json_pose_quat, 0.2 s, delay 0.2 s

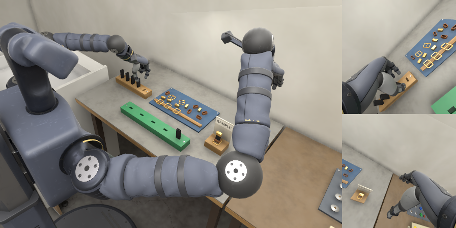R 579 -321 333, 0 0 -100, 100 0 0, 96, tips 15 -12 123, 21 106 124, 4 106 125, -13 107 122, -28 104 102. L 548 230 113, 0 0 -100, -100 8 0, 17, tips 15 -24 124, 15 -69 126, 7 -43 74, -10 -40 66, -22 -39 60. Base. Camera -74 -611 802, 53 54 -66, 73 -68 3
{"right": {"position": [0.579, -0.321, 0.333], "rotation": [0.000, -0.707, -0.707, 0.000], "gripper": 0.096, "thumb": [0.015, -0.012, 0.123], "index": [0.021, 0.106, 0.124], "middle": [0.004, 0.106, 0.125], "ring": [-0.013, 0.107, 0.122], "little": [-0.028, 0.104, 0.102]}, "left": {"position": [0.548, 0.230, 0.113], "rotation": [0.000, 0.679, -0.734, 0.000], "gripper": 0.017, "thumb": [0.015, -0.024, 0.124], "index": [0.015, -0.069, 0.126], "middle": [0.007, -0.043, 0.074], "ring": [-0.010, -0.040, 0.066], "little": [-0.022, -0.039, 0.060]}, "base": [0.000, 0.000, 0.000]}

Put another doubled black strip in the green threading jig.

{"left": {"position": [0.560, 0.278, 0.105], "rotation": [-0.001, 0.745, -0.667, -0.001], "thumb": [0.015, -0.025, 0.124], "index": [0.014, -0.070, 0.126], "middle": [0.006, -0.043, 0.074], "little": [-0.021, -0.039, 0.060]}}
